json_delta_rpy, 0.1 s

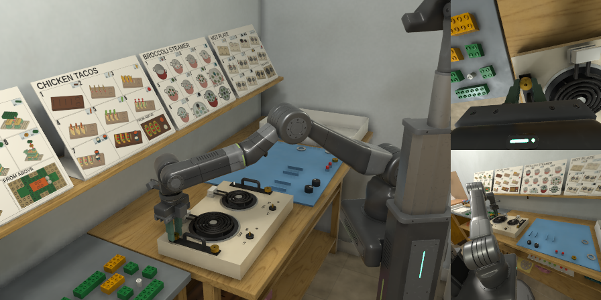R -83 721 84, 0 0 -100, 80 -60 0, 24. Base. Camera -1191 588 830, 92 -3 -39, -4 -100 -3

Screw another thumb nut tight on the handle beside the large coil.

{"arm": {"position": {"x": -0.4, "y": -0.5, "z": 0.0}, "rotation": {"roll": 0.0, "pitch": 0.0, "yaw": -12.0}, "grip": 0.00}}
